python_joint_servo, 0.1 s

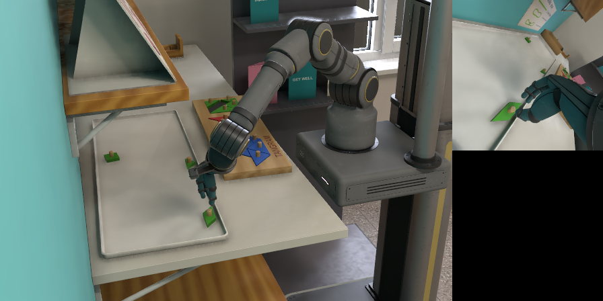R joints -32 44 4 77 -36 81 131, 488 174 57, 0 -1 -100, 12 -99 1, 22, tips 13 22 105, 20 57 105, 5 57 105. Torso joints 510. Base. Camera 729 1294 736, -22 -87 -44, -96 26 -3
arm.servo_j([-0.555, 0.769, 0.072, 1.345, -0.622, 1.419, 2.282])
arm.gripper.move(0.022)
arm.move_thumb(0.013, 0.022, 0.105)
arm.move_index(0.020, 0.057, 0.105)
arm.move_middle(0.005, 0.057, 0.105)
torso.move(0.510)
base.move(0.000, 0.000, 0.000)

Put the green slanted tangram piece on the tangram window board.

arm.servo_j([-0.567, 0.799, 0.075, 1.309, -0.622, 1.423, 2.288])
arm.gripper.move(0.023)
